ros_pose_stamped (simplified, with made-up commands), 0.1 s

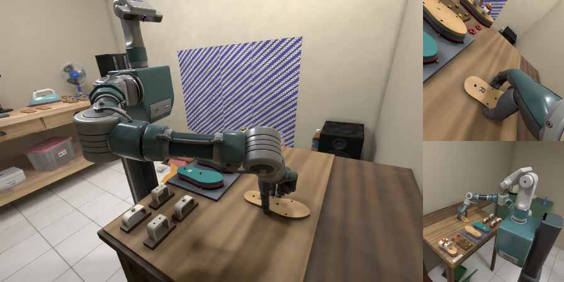R 619 -203 24, 2 1 -100, 13 99 1, 56, tips 15 9 124, 24 81 125, 6 79 125, -10 41 66, -21 39 60. Base. Camera 699 -644 390, -44 81 -39, 89 45 -9
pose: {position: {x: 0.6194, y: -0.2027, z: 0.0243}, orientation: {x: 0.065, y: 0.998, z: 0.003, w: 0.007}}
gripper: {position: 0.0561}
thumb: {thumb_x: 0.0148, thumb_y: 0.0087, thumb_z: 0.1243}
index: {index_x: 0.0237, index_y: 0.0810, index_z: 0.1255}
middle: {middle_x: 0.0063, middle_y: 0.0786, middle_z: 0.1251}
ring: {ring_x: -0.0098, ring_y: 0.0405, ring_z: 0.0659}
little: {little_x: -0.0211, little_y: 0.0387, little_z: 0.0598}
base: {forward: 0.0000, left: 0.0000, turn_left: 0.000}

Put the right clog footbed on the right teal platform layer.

pose: {position: {x: 0.6182, y: -0.2028, z: 0.0189}, orientation: {x: 0.064, y: 0.998, z: 0.005, w: 0.005}}
gripper: {position: 0.0369}
thumb: {thumb_x: 0.0150, thumb_y: 0.0202, thumb_z: 0.1242}
index: {index_x: 0.0237, index_y: 0.0759, index_z: 0.1255}
middle: {middle_x: 0.0063, middle_y: 0.0737, middle_z: 0.1251}
ring: {ring_x: -0.0098, ring_y: 0.0405, ring_z: 0.0650}
little: {little_x: -0.0209, little_y: 0.0386, little_z: 0.0599}
